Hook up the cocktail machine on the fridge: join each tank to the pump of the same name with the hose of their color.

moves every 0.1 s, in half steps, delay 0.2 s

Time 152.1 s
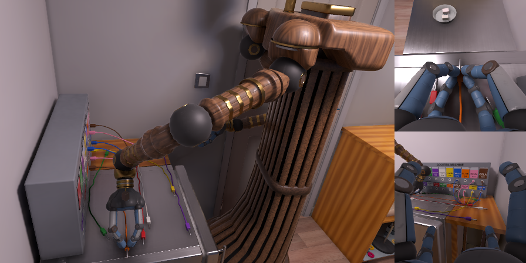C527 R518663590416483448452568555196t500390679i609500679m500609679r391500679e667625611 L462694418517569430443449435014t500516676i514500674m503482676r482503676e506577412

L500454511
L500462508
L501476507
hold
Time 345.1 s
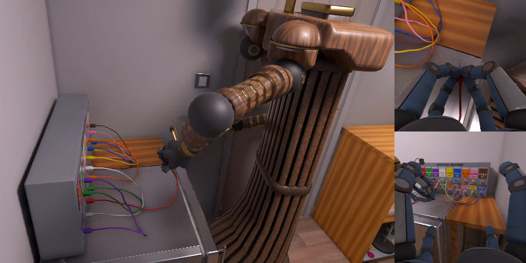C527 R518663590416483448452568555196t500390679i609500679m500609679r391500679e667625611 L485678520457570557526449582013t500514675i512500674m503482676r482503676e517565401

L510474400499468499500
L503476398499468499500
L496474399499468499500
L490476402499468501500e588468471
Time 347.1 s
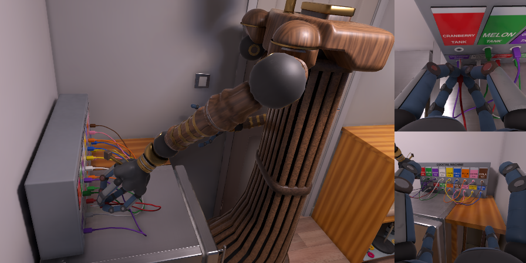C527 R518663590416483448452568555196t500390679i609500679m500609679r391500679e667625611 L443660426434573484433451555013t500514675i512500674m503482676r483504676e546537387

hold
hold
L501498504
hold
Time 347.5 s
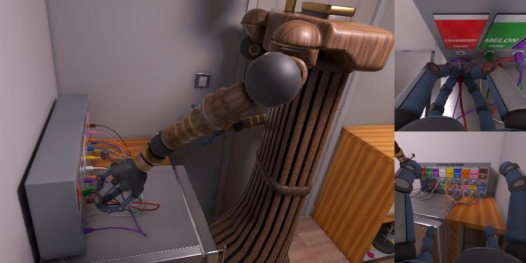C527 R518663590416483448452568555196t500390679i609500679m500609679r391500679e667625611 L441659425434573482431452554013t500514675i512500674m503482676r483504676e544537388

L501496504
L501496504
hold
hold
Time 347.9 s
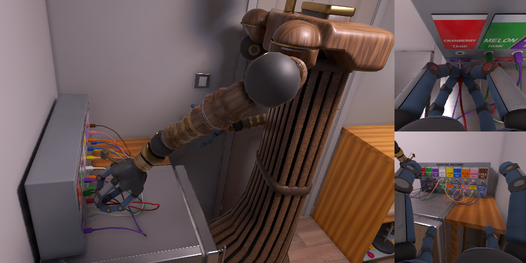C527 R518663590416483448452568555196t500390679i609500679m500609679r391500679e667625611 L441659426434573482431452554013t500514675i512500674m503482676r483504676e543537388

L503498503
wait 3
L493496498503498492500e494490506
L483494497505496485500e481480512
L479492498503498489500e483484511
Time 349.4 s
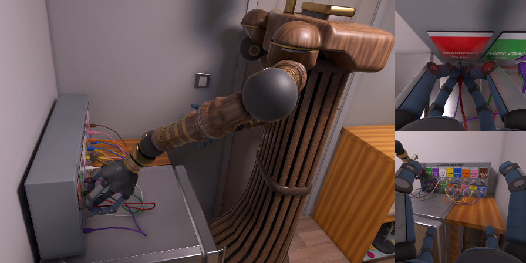C527 R518663590416483448452568555196t500390679i609500679m500609679r391500679e667626611 L434661424435574481430452553013t500514675i512500674m503482676r483504676e544544387

hold
hold
hold
hold
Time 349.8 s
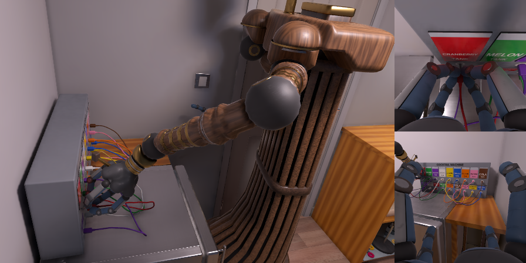C527 R518663590416483448452568555196t500390679i609500679m500609679r391500679e667626611 L433661424433571480432450553013t500514675i512500674m503482676r483503676e545548386

hold
L499502501t500498499i498500499m497509496r508497496
L496504501t500492495i489500493m497517490r516497490
L494502500t500488492i483500488m497524485r523497485
L492500500
L489500500
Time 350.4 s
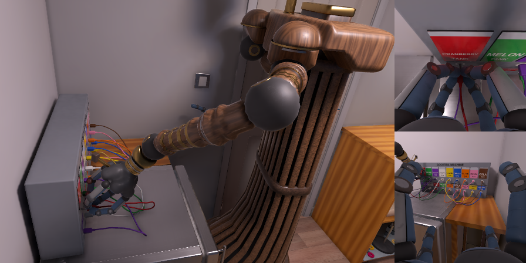C527 R518663590416483448452568555196t500390679i609500679m500609679r391500679e667626611 L433661423433571480432450553010t500512674i511500673m503483676r483504675e545549386

L490500501
Lr522494486
L496502501t500492495i485502490
hold
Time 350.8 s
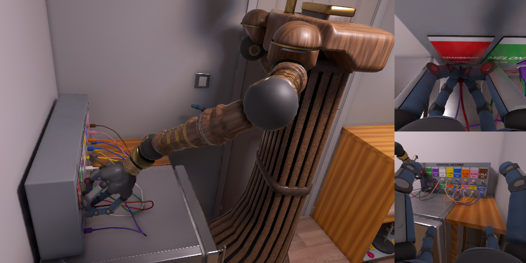C527 R518663590416483448452568555196t500390679i609500679m500609679r391500679e667626611 L432661423433571480432450553006t500510672i510499672m503484675r484505675e544548386

hold
L497500503t500496498i492501496m498512494r512497494
L497498503t500500499i499500500m500501500r501500500
Lt500501500i501500500m500499500r499500500
L503500503499500501500t500500499i500500499m500501499r501500499
L521506508497500506500i500500499m500501499r500500499
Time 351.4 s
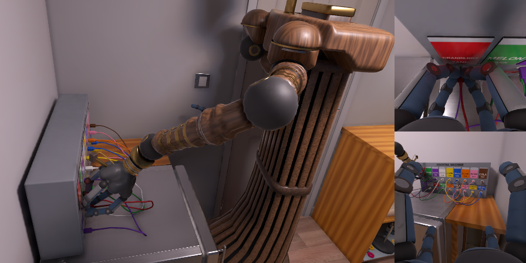C527 R518663590416483448452568555196t500390679i609500679m500609679r391500679e667626611 L432661423433571480432450553008t500511673i510498672m503483676r483505675e544548386

L538512514498500510500t500508506i509502507m496495503r493494504
L550512518497502511500t500510505i510502506m496496502r494494503
L553512518497502511500t500506503i506500503m496499501r497495502
L534506512t500499500i500499500m499502500r502499500
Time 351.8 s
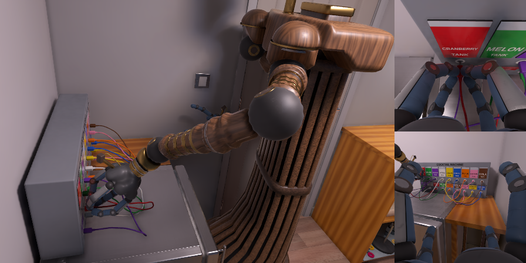C527 R518663590416483448452568555196t500390679i609500679m500609679r391500679e667626611 L436662424429567479434448554018t500517677i517500677m502480678r479503677e548553384

L513500507t500498500
Lt500499500
L500500503t500497501i498500501m500503501r502500501
Li497500501m500503501r503500501
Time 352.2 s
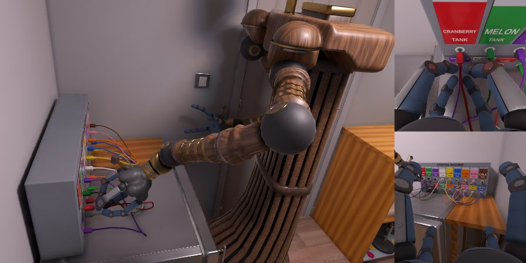C527 R518663590416483448452568555196t500390679i609500679m500609679r391500679e667626611 L442664426426564479437446555019t500519678i520500678m500481678r480500678e555559382

Lt500496501i496500501m500504501r503500501
Lt500497500i496500500m500504500r505500500
Lt500497499i496500498m500504498r503500499
L494496500t500499500i498500500m500501500r503500500
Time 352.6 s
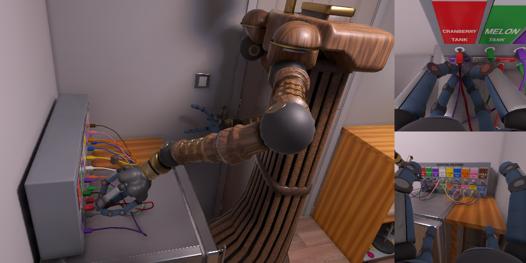C527 R518663590416483448452568555196t500390679i609500679m500609679r391500679e667626611 L442664426426564479437446555012t500515679i517500679m500484679r482500679e555559382

L485496495
L480496494
L482496495
L478496494i502503501m500501499
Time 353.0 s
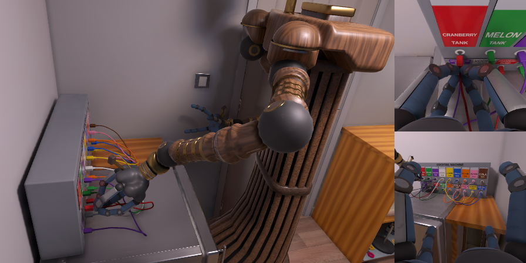C527 R518663590416483448452568555196t500390679i609500679m500609679r391500679e667626611 L440664425427564479437446555009t500514679i513498678m500485679r485500679e554559382

L473498492t500503501i503505502
L469500491i505506502
L468498489i505507503
L475498491t500504502i506507503
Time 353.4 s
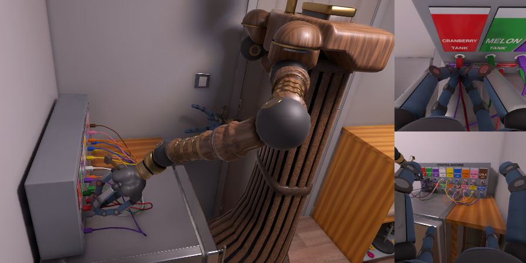C527 R518663590416483448452568555196t500390679i609500679m500609679r391500679e667626611 L438663425426565479437446555008t500512678i511495677m499484680r486500679e552558383

L479500492t500505503i507508504
Lt500506503i508509505m502502499
Lt500507504i509510505
L482500492t500510504i513511505m502500499r497500500
L499502499t500518504i520512506m502493499r492500500
L518502505t500524503i527512505m502489499r488500500
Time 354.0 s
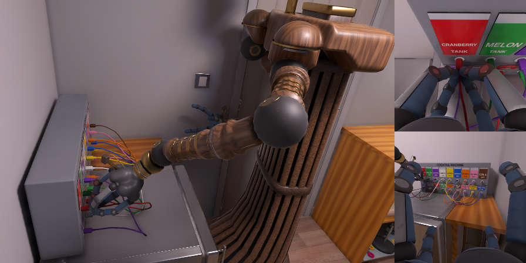C527 R519663590416483448452568555196t500390679i609500679m500609679r391500679e667626611 L436663425427565479437446555007t500511677i510494676m499484679r486500679e550557383

L525500509t500519501i529512505m500490500
L525494509t500498499i521509504m499498501r497500500
L528484512t500496499i502497500m499496501r495500500
L534472512t500499499i496492498m500493500r493500500
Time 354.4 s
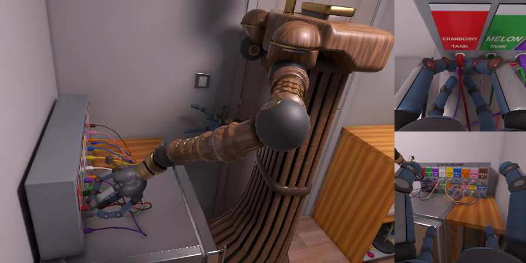C527 R518663590416483448452568556196t500390679i609500679m500609679r391500679e667626611 L439663425426564479437446555039t500534680i532506680m501475678r476500679e552558382

L543458522i495493498e526476495
L550444538i497496499e524466496
L548436556e507460502
L539434573e487464507
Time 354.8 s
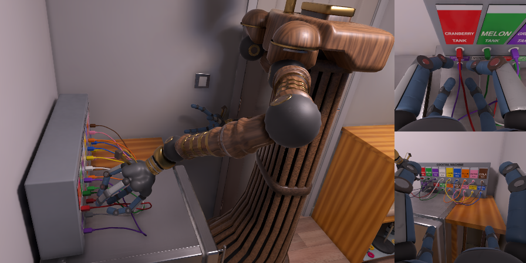C527 R518663590416483448452568555196t500390679i609500679m500609679r391500679e667626611 L446658428426564479437446555042t500532679i534501679m500470679r470500679e557554381

L528434584e467472512
L522438590
L516442587
L512450577
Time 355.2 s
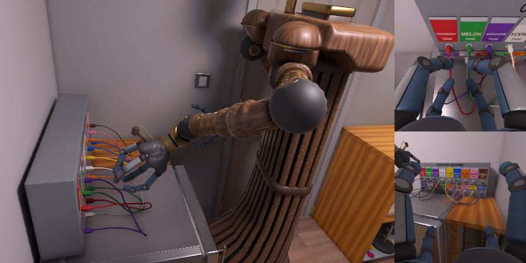C527 R518663590416483448452568555196t500390679i609500679m500609679r391500679e667626611 L455644443426564479437445555045t500532679i533500679m500468679r468500679e556546382

L506464558
L501482530
hold
hold
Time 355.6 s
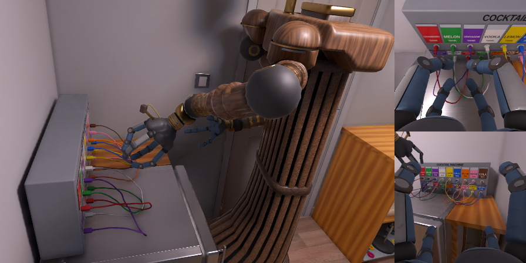C527 R518663590416483448452568555196t500390679i609500679m500609679r391500679e667626611 L458633459426564479437446555045t500532679i532500679m500468679r468500679e544542387

hold
hold
hold
hold
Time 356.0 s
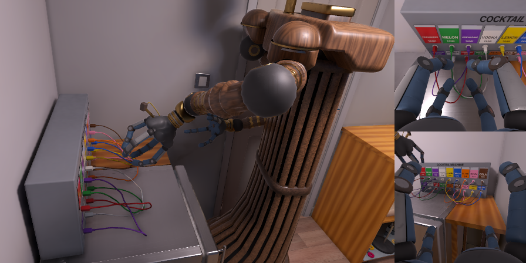C527 R518663590416483448452568556196t500390679i609500679m500609679r391500679e667626611 L458633459426564479437446555045t500532679i532500679m500468679r468500679e543542387

hold
hold
hold
hold
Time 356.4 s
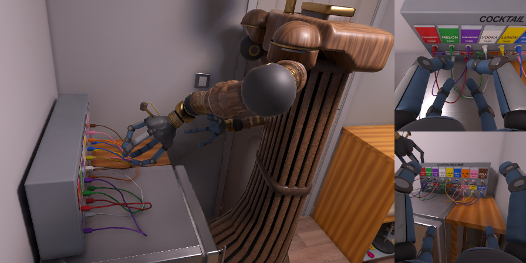C527 R518663590416483448452568555196t500390679i609500679m500609679r391500679e667626611 L458633460426564479437446555045t500532679i532500679m500468679r468500679e543542387

hold
hold
hold
hold
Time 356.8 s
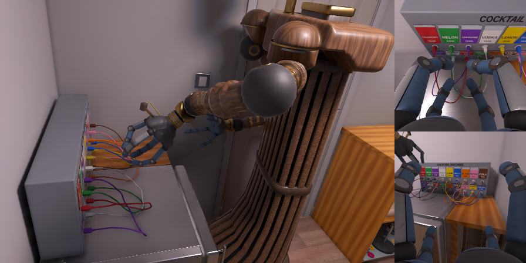C527 R518663590416483448452568555196t500390679i609500679m500609679r391500679e667626611 L458633459426564479437446555045t500532679i532500679m500468679r468500679e543542387

done
